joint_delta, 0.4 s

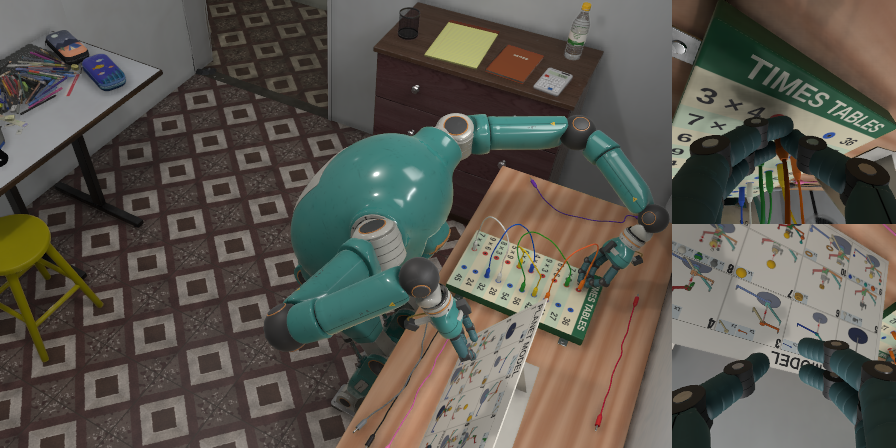R joints 147 131 -76 123 117 -93 -90, 368 -396 1079, 46 21 -86, -49 87 -5, 22, tips 0 -20 145, 12 19 146, -12 19 146. L joints 117 57 -95 71 -43 80 -29, 546 124 822, -37 -42 -83, 55 -82 16, 0, tips 0 6 144, 12 -1 144, -12 -12 147. Torso joints 357. Base. Camera 488 -1174 2193, -33 61 -72, 88 48 0

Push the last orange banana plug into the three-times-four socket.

R499498500499499501501499t500501500i500500500m500501500 L485489494490491496497500t500487494i500507496m500516494 B500500500
